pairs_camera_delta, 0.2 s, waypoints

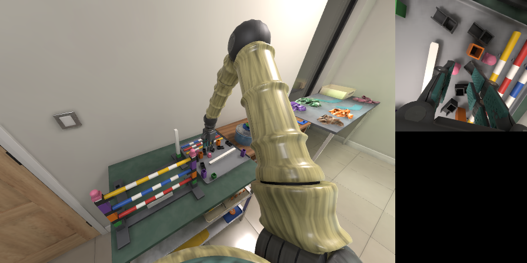R 75 110 961, -3 82 57, -59 -47 66, 35. Base. Camera 744, 0 -82 -57

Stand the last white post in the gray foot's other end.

position x=+38 y=+3 z=+7 rotation rx=+5.5 ry=+4.9 rz=-6.9 | base forward=+0 left=+0 turn_left=+0.0
